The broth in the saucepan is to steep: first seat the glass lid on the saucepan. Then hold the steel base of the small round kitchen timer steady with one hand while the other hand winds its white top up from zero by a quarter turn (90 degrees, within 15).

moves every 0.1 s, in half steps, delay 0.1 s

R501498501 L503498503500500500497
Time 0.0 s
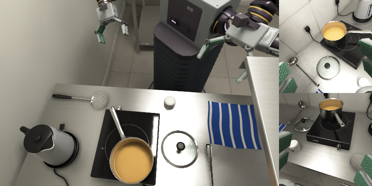C559 R459641409521557420405530497112e438661540 L549602330449570450428496569112e659621347

L501510499500502500500
L503532492499506499494
R501496504 L508550488500508497500
L509562484501510499500
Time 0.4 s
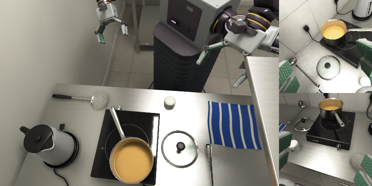C559 R459641409521557420405530497112e438661540 L549608328448570451430497571106e663620352

L508570479501512499497
L507580478500512497500
L506592473500514494500
L504596472502516496500
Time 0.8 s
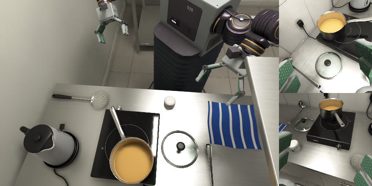C559 R459641410521557420405530497112e438661540 L550625323445572457436498577103e672621366

L502596472502516496495
L500596473499514496500e505500512
L497598473499514496497
L496596474502514496500
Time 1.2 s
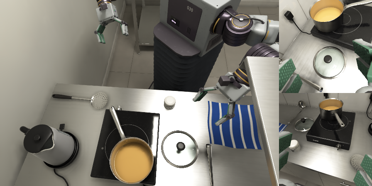C559 R459641410521557420405530497112e438661540 L550650315443574465447499585095e675621372

L493596474502516496497
L489596472502516496500
L485596474499514496497e479506455
L480596475499514496500e473512446
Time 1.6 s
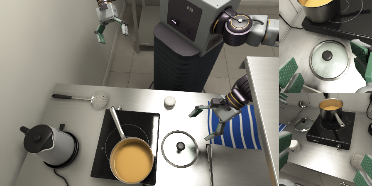C559 R459641409521557420405530497112e438661540 L548669309441576472456499590090e673620369

L475592474502514496500e467514439
L473582479502512496500e461516438
L471572483500510497494e465520446
L472556487499506499500
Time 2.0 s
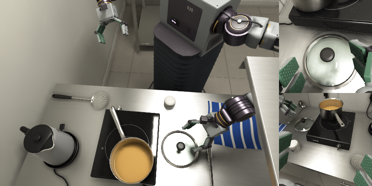C559 R459641409521557420405530497112e438661540 L542689303441578479465499594086e667623357

L475544490
L479528495
L485516498
L493506501
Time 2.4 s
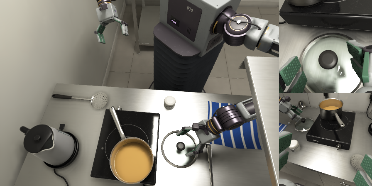C559 R459641409521557420405530497112e438661540 L537699301441578479467500594083e661626349

L499500501500500500497
hold
hold
hold
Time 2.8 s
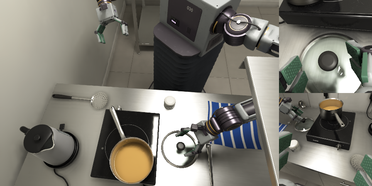C559 R459641409521557420405530497112e438661540 L536700300441578480467500594080e660627348

hold
hold
hold
L501492504
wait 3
L493504501500500500492
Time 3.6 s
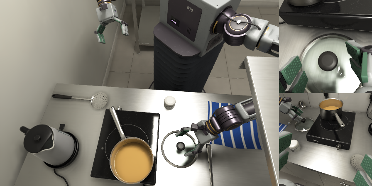C559 R459641409521557420405530497112e438661540 L536699301441578479467500594079e661627348

L483512499500500500483
L479516497
L479518497497500500484
L487512498
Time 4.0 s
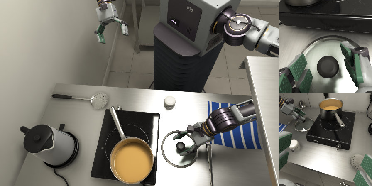C559 R459641409521557420405530497112e438661540 L532702300441578479467500594060e658628345

L494506500
L499500501500498500500
hold
hold
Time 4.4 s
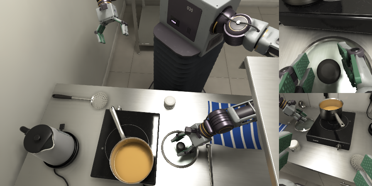C559 R459641409521557420405530497112e438661540 L531704299441578478466500594054e656630343

L500498503500500500474
hold
hold
hold
hold
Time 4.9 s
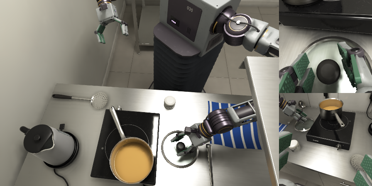C559 R459641409521557420405530497112e438661540 L531705299441578479466500594054e656630343

hold
hold
hold
hold
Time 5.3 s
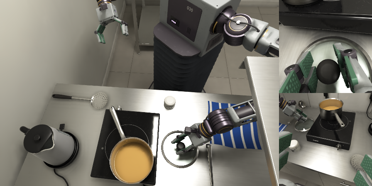C559 R459641409521557420405530497112e438661540 L531705299441578479466500594039e656630343

hold
L501482501
L501464501
L500442503
L500424503
L499404501499502501500
